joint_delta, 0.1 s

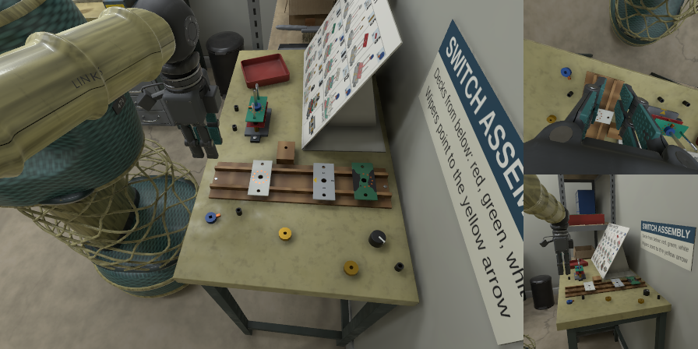R joints 135 53 62 138 -65 -78 79, 468 -169 109, 0 0 -100, 6 100 0, 27. Torso joints 427. Camera 642 -550 521, -11 59 -80, 99 7 -8

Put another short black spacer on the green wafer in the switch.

R489545474473465474434500
